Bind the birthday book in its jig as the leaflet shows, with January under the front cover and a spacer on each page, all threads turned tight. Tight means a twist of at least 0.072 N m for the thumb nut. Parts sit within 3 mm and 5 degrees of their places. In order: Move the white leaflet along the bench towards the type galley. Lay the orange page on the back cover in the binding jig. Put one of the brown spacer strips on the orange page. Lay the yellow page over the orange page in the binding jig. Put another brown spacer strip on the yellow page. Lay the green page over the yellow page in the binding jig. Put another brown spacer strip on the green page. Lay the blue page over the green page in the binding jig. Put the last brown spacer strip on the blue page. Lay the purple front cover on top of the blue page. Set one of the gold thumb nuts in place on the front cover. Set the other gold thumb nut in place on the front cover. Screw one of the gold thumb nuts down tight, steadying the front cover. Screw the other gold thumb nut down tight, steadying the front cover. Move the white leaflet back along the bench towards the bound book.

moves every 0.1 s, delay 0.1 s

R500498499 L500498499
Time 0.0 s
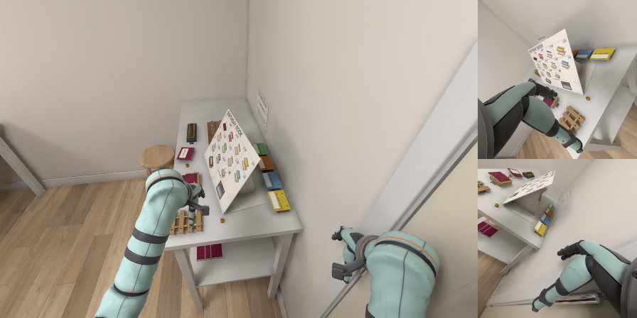C540 R561625308500600500514500599081t513490603i518589604m503590605e551630232 L470627346500600500486500401080t513510603i518411604m503410605e439626269 E508539

E510505
E535517
E567533
E593545
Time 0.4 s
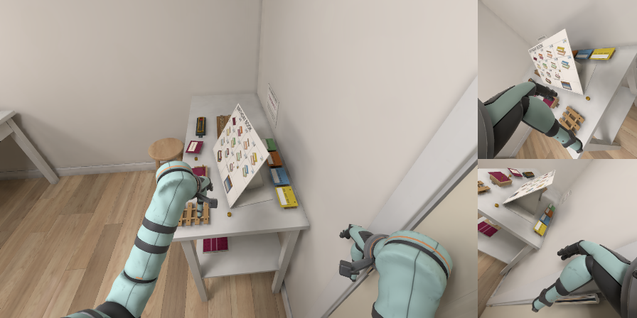C543 R570623300500600500527500596081t513490603i518589604m503590605e552629227 L485626349500600500474500404080t513510603i518411604m503410605e445624277 E515542

E603550
E591544
E562530
hold
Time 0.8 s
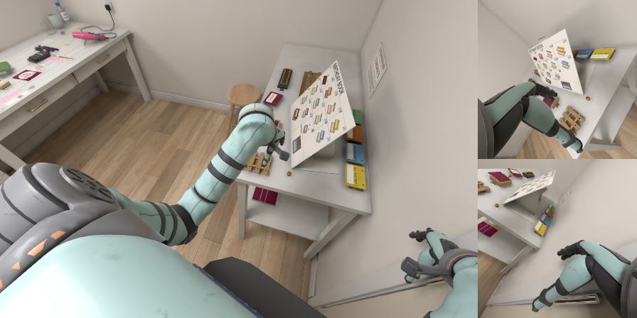C554 R593619269500600500562500579081t513490603i518589604m503590605e548625209 L534621348500600500438500421080t513510603i518411604m503410605e469620297 E538553

hold
hold
hold
hold
hold
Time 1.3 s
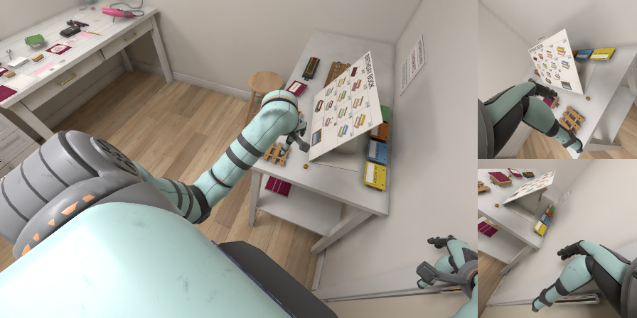C556 R595618266500600500565500576081t513490603i518589604m503590605e547624207 L539621346500600500435500424080t513510603i518411604m503410605e472619298 E540554

hold
B501503500
B502509502
B503517503
B504525504
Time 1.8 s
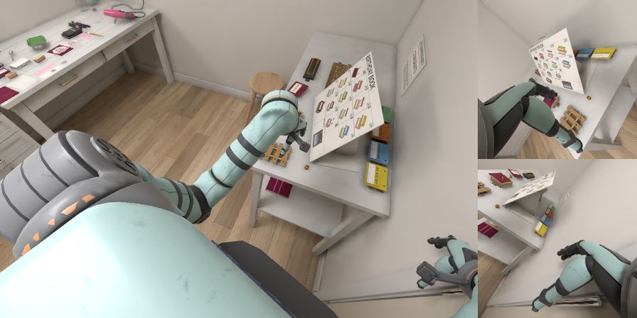C555 R595619266499600500565500576081t513490603i518589604m503590605e546624208 L539621347500600500435500424080t513510603i518411604m503410605e472619299 E540554

B505532505
B507539507
B508545508
R499499500 B509551508
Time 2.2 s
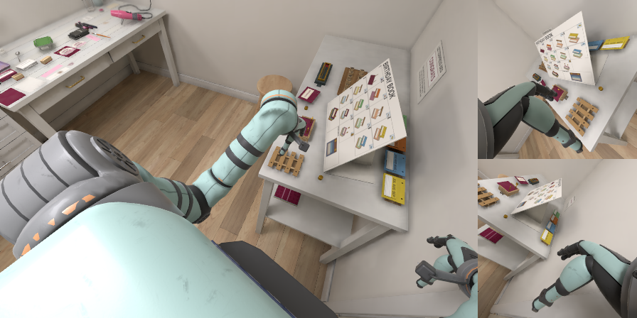C555 R595618266500600500565500576081t513490603i518589604m503590605e547624208 L539621347500600500435500424080t513510603i518411604m503410605e472619299 E540554

B509556509
B510560510
B511563511
B511566511
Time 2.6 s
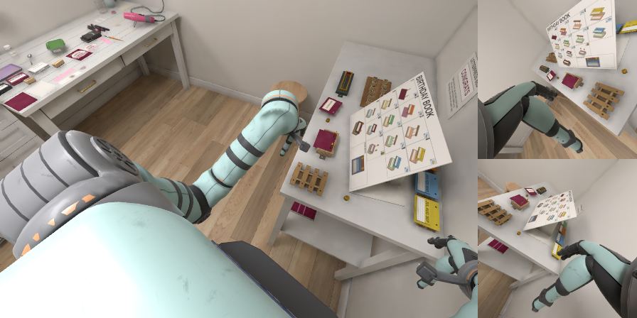C555 R595618266500600500565500576081t513490603i518589604m503590605e547624208 L539621346500600500435500424080t513510603i518411604m503410605e472619299 E540554

B511568511
B511569512
B512569512
B512568511
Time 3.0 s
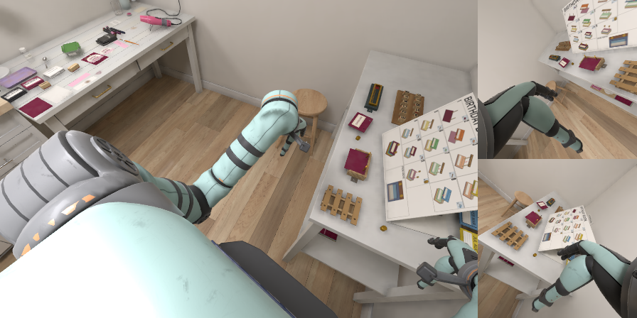C556 R595618265500600500565500576081t513490603i518589604m503590605e547624207 L539621346500600500435500424080t513510603i518411604m503410605e473619298 E540554

B511566511
B510564511
B510561510
B510557509
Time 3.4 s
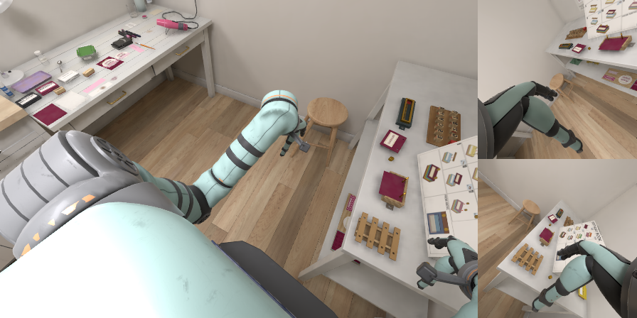C556 R595618265500600500565500576081t513490603i518589604m503590605e547624207 L539621346500600500435500424080t513510603i518411604m503410605e473619298 E540554

B509551509
B508546508
B507539507
B506533506
